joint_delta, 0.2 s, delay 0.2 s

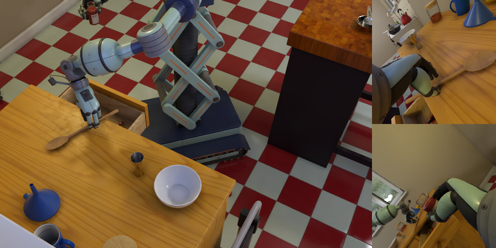R joints 7 39 -33 130 -131 16 -104, 426 -12 1011, 0 100 -1, 100 0 5, 36, tips 15 21 124, 21 72 125, 4 72 126, -12 72 122. L joints 106 59 -126 87 -107 93 -37, 521 528 917, 7 2 -100, 39 -92 1, 28, tips 15 -24 124, 24 -66 126, 6 -67 125, -10 -40 66. Torso joints 407. Camera 441 1560 2081, -17 -62 -77, -96 27 0

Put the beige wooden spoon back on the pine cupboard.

R500500500500500500500485t500523494i501490498m500492497r501496499 L487498499496496488506486t500494500i500510500m500508500r500500500
